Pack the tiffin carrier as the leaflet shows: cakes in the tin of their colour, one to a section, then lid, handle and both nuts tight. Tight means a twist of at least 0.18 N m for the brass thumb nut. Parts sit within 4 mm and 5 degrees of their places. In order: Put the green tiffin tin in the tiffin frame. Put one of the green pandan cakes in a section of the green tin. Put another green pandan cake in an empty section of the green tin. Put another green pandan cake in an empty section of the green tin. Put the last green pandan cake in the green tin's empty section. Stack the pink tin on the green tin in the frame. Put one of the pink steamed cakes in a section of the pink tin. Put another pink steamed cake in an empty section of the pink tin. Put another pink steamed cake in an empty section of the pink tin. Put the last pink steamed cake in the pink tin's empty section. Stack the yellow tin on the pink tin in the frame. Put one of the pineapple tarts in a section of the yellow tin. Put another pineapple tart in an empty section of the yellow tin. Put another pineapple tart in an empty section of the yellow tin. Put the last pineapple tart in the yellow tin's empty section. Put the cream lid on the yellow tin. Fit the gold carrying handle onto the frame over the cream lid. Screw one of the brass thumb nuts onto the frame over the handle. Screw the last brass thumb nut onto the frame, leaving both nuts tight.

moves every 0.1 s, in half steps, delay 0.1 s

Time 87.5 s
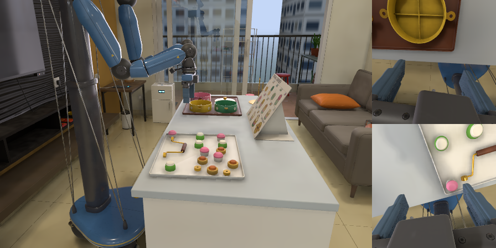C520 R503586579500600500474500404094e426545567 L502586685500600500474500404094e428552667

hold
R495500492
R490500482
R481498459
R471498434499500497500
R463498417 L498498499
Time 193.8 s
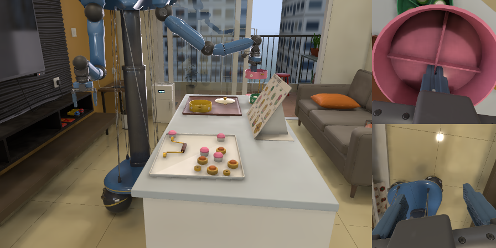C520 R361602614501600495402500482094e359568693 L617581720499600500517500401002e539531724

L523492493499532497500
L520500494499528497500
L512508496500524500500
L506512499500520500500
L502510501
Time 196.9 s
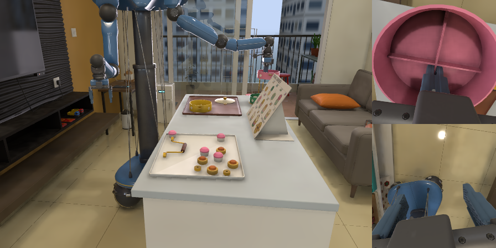C520 R378602631501600495402500483094e376568709 L640587735499600499486499401002e560524740

L499542502
L501528503
L502512501
hold
hold
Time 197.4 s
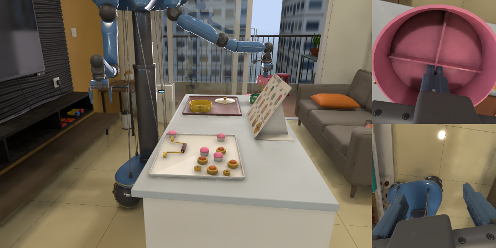C520 R378602631501600495402500483094e376568709 L640594735499600499486499401002e561522739

hold
hold
hold
L492498502
L482498503
L467500503
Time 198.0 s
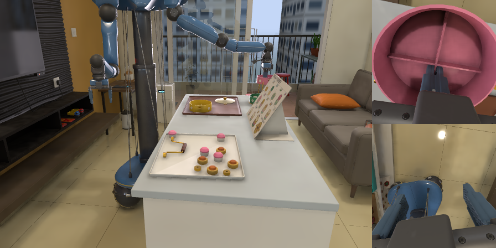C520 R378602631501600495402500483094e376568709 L639594735499600500486499401002e559527740

L458500502501498498500
L460502503
L467502503
L482504503
L492506502
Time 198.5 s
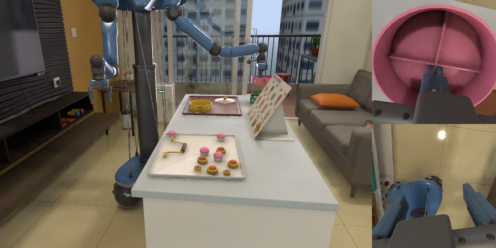C520 R378602631501600495402500483094e376568709 L629595736500600500487500401002e549539740

hold
L500500500
hold
L498498499
hold
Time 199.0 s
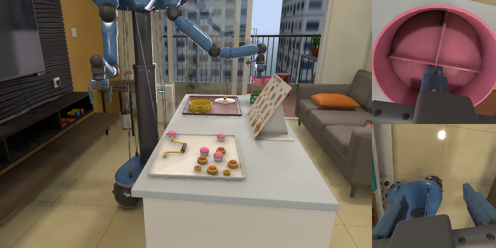C520 R378602631501600495402500483094e376568709 L629596736500600500487500401002e549539740

hold
L500502500
L500504500
L500506500
L499506502
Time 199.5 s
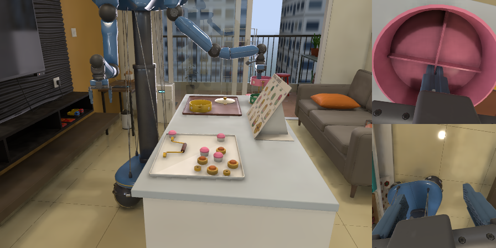C520 R378602631501600495402500483094e376568709 L629597736500600500487500401002e549539740

L499506502
L500506500
hold
hold
hold
hold
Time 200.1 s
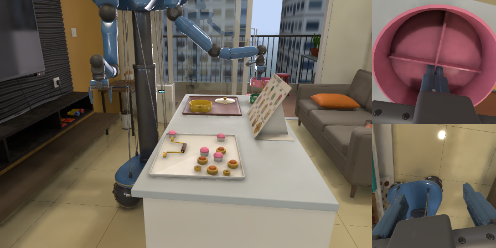C520 R378602631501600495402500483094e376568709 L629599736500600500487500401002e549539740

L497510501
L497524501
L499544502
L502560501
L500564500
